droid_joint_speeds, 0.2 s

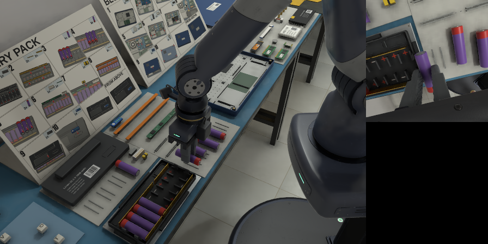R joints -2 35 107 2 36 34, 436 19 57, 4 2 -100, -55 -84 -4, 17. Torso joints 515. Camera 464 591 687, -2 -74 -68, -100 4 -1

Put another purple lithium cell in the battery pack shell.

[-0.31, 0.03, -0.17, 0.36, -0.26, 0.06, 1.00, 0.000]
